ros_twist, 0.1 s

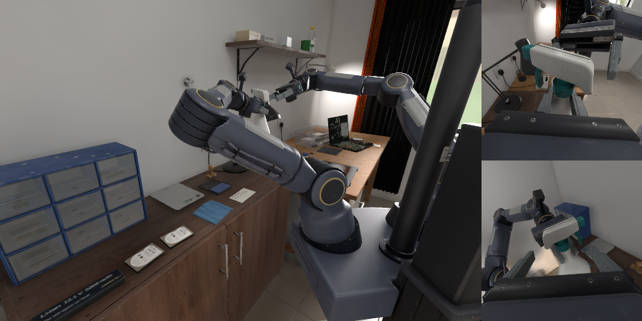R 473 229 1245, -35 87 -35, 93 29 -21, 110. L 465 266 1201, 61 -71 -34, -76 -66 0, 31. Camera -418 464 1333, 93 -12 -36, -13 -99 1

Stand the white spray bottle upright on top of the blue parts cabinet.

right_twist: {linear: {x: 0.065, y: -0.179, z: 0.029}, angular: {x: 0.00, y: 0.00, z: 0.00}}
right_gripper: {position: 0.110}
left_twist: {linear: {x: -0.027, y: 0.207, z: 0.055}, angular: {x: -0.08, y: 0.01, z: 0.49}}
left_gripper: {position: 0.000}
